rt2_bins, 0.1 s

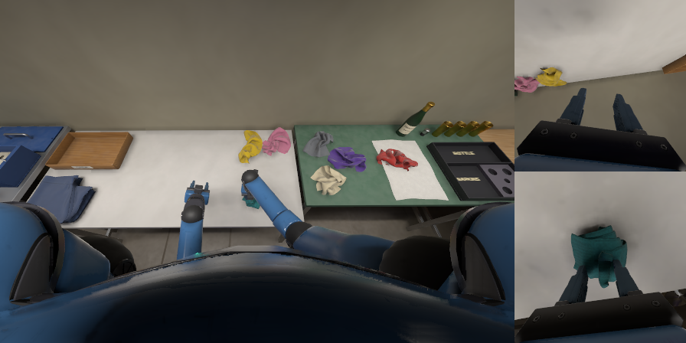R 445 30 62, 0 -1 -100, -5 -100 1, 47. L 450 273 208, 81 18 -56, 1 95 32, 50. Base. Head 0 60. Camera 97 0 950, 50 0 -87, 0 -100 0

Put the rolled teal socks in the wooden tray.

0 128 129 128 128 128 128 107 128 128 128 128 128 128 119 128 128 128 128 128
